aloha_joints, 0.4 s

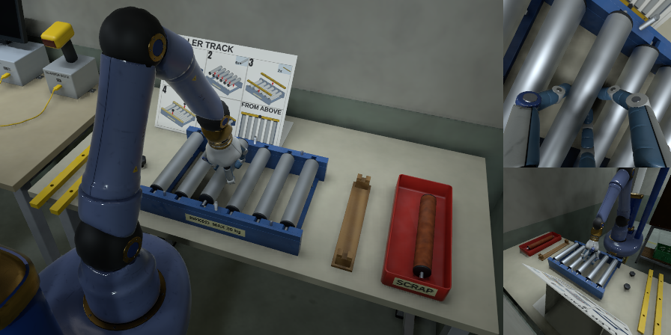R joints 9 18 0 129 12 13 71, 490 -53 71, 36 -1 -93, -2 -100 0, 39, tips 0 -36 147, 21 13 145, -19 12 144. Torso joints 537. Base. Camera -332 -387 841, 72 24 -65, 33 -94 2
[0.157, 0.306, 0.007, 2.257, 0.209, 0.221, 1.243, 0.27, 0.000, -0.036, 0.147, 0.021, 0.013, 0.145, -0.019, 0.012, 0.144, 0.537, 0.000, 0.000, 0.000]

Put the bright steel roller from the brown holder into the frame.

[0.197, 0.343, 0.048, 2.269, 0.238, 0.169, 1.207, 0.17, 0.000, -0.014, 0.140, 0.020, 0.000, 0.142, -0.017, -0.001, 0.141, 0.537, 0.000, 0.000, 0.000]
